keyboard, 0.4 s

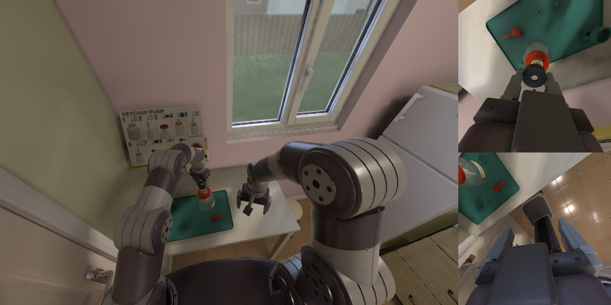R 92 583 304, -1 100 0, 97 1 -23, 94. L -152 712 511, 0 100 -1, -91 1 41, 47. Base. Camera 979, 0 68 73, 100 0 0

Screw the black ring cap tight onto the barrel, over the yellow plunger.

L> a1 f20 w14 q1 x10
